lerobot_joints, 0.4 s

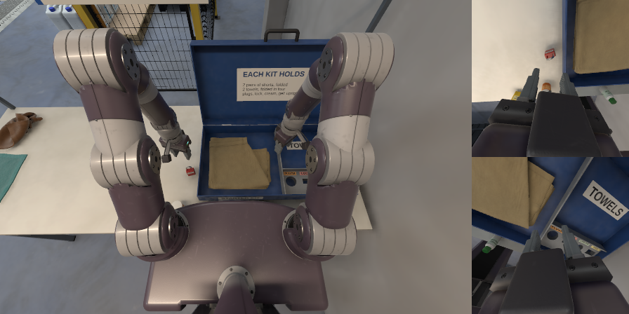R joints 1 41 -6 125 -1 20 -41, 409 -194 995, -1 0 -100, 65 -76 0, 45. L joints 5 39 -10 136 0 14 -20, 372 216 998, 1 0 -100, -26 -97 0, 44. Torso joints 809. Base. Head 0 62. Camera 7 0 1666, 47 0 -88, 0 -100 0
{"right_j1.pos": 0.8, "right_j2.pos": 41.3, "right_j3.pos": -6.3, "right_j4.pos": 125.3, "right_j5.pos": -0.7, "right_j6.pos": 19.9, "right_j7.pos": -40.6, "right_grip.pos": 48, "left_j1.pos": 4.9, "left_j2.pos": 39.4, "left_j3.pos": -9.6, "left_j4.pos": 136.0, "left_j5.pos": -0.1, "left_j6.pos": 13.8, "left_j7.pos": -20.0, "left_grip.pos": 46, "t1.pos": 809.4, "forward.pos": 0.0, "left.pos": 0.0, "turn_left.pos": 0.0, "pan.pos": -0.1, "tilt.pos": 62.1}

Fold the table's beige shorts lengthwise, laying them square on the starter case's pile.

{"right_j1.pos": 0.8, "right_j2.pos": 41.3, "right_j3.pos": -6.3, "right_j4.pos": 125.3, "right_j5.pos": -0.8, "right_j6.pos": 19.9, "right_j7.pos": -40.5, "right_grip.pos": 48, "left_j1.pos": -1.0, "left_j2.pos": 40.4, "left_j3.pos": -7.6, "left_j4.pos": 137.1, "left_j5.pos": -2.2, "left_j6.pos": 9.6, "left_j7.pos": -27.3, "left_grip.pos": 40, "t1.pos": 809.4, "forward.pos": 0.0, "left.pos": -0.1, "turn_left.pos": 0.0, "pan.pos": -0.1, "tilt.pos": 62.1}
